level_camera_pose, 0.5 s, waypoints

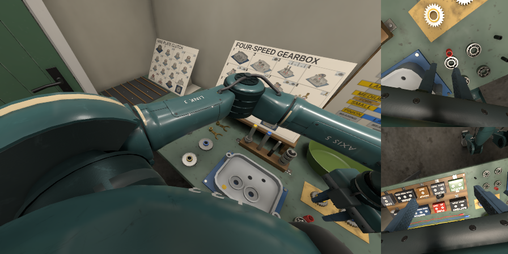R 438 135 -279, 0 100 0, -72 0 69, 110. L 353 392 77, -1 100 0, 2 0 -100, 31. Base. Head 44 46. Camera 487, 0 72 69, 100 0 0
R609534180500600500428500569110 L588598269499600500502500400031 B500500500 E500500

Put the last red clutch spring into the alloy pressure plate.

L592610267500600500502500400031
